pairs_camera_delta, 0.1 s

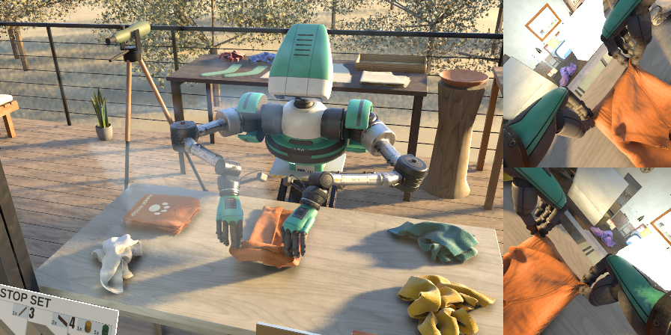R -44 220 1406, 2 95 32, 7 32 -94, 1, tips 16 39 124, 22 54 126, 6 56 126, -13 47 122, -28 49 109. L 111 239 1365, -5 95 31, 64 -21 74, 0, tips 15 -38 124, 21 -51 126, 5 -52 125, -13 -47 122, -28 -49 109. Base. Camera 1733, -4 -89 -45

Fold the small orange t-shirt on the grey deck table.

R: position x=+1 y=-2 z=+1 rotation rx=-0.4 ry=-0.1 rz=+0.1 grip=-1 thumb thumb_x=+5 thumb_y=+38 thumb_z=-21 index index_x=-3 index_y=-25 index_z=-12 middle middle_x=-1 middle_y=-14 middle_z=-7 ring ring_x=+0 ring_y=+0 ring_z=+0 little little_x=+0 little_y=+1 little_z=+0 | L: position x=+1 y=-2 z=+1 rotation rx=-0.5 ry=+0.0 rz=+0.1 thumb thumb_x=+5 thumb_y=-39 thumb_z=-22 index index_x=-3 index_y=+24 index_z=-11 middle middle_x=+0 middle_y=+9 middle_z=-5 ring ring_x=+0 ring_y=+0 ring_z=+0 little little_x=+0 little_y=+0 little_z=+0 | base forward=+0 left=+0 turn_left=+0.0
